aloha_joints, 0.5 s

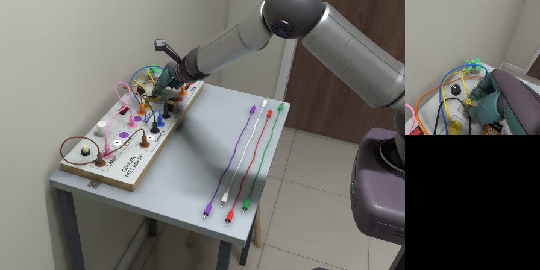R joints -12 58 -35 86 -18 0 106, 714 -178 875, 54 14 -83, 26 -96 0, 0, tips 15 36 124, 16 57 125, 7 45 63, -10 43 56, -22 41 51. Torso joints 669. Base. Camera 288 787 1534, 22 -76 -61, -94 -32 7
[-0.204, 1.012, -0.613, 1.507, -0.313, 0.003, 1.859, 0.00, 0.015, 0.036, 0.124, 0.016, 0.057, 0.125, 0.007, 0.045, 0.063, -0.010, 0.043, 0.056, -0.022, 0.041, 0.051, 0.669, 0.000, 0.000, 0.000]

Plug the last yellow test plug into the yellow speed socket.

[-0.169, 0.989, -0.554, 1.456, -0.350, 0.127, 1.808, 0.08, 0.015, 0.030, 0.124, 0.015, 0.063, 0.125, 0.006, 0.044, 0.074, -0.010, 0.041, 0.064, -0.021, 0.039, 0.058, 0.669, 0.000, 0.000, 0.000]
